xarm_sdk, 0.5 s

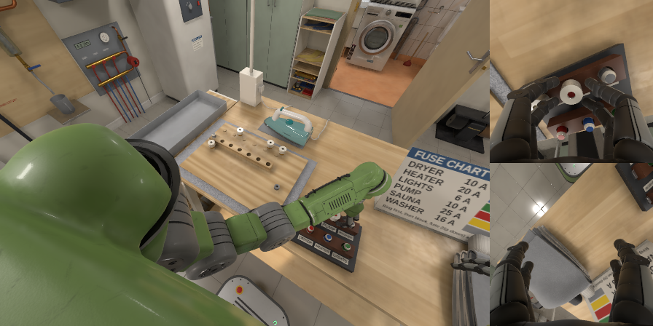R 469 -414 204, 0 1 -100, 58 81 1, 126, tips 18 -74 147, 18 74 147, -18 74 147, -18 -74 147. L 529 -60 64, 0 0 -100, -30 -95 0, 38, tips 18 28 147, 18 -26 147, -18 -28 147, -18 27 147. Base. Head 37 53. Camera 94 42 766, 48 37 -80, 60 -80 0
right.set_servo_cartesian([468.8, -414.1, 204.4, 179.6, -0.1, 144.3])
right.set_gripper_position(850)
right.move_thumb(18.4, -73.9, 146.7)
right.move_index(18.4, 73.7, 146.7)
right.move_middle(-18.4, 73.7, 146.7)
right.move_ring(-18.4, -73.7, 146.7)
left.set_servo_cartesian([529.2, -59.9, 64.3, -180.0, 0.3, -17.3])
left.set_gripper_position(258)
left.move_thumb(18.1, 28.0, 146.9)
left.move_index(18.4, -26.3, 146.6)
left.move_middle(-18.4, -27.6, 146.7)
left.move_ring(-18.4, 26.5, 146.9)
base.move(0.0, 0.0, 0.0)
head.move(37.1, 52.7)

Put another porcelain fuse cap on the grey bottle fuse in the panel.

right.set_servo_cartesian([468.4, -413.7, 204.7, 179.6, -0.1, 144.3])
right.move_ring(-18.4, -73.6, 146.7)
left.set_servo_cartesian([525.5, -38.4, 116.7, -180.1, 0.0, -9.7])
left.set_gripper_position(244)
left.move_thumb(18.0, 26.7, 146.6)
left.move_index(18.4, -26.6, 146.5)
left.move_middle(-18.4, -27.1, 146.4)
left.move_ring(-18.4, 26.4, 147.3)
base.move(-0.1, 0.1, 0.0)
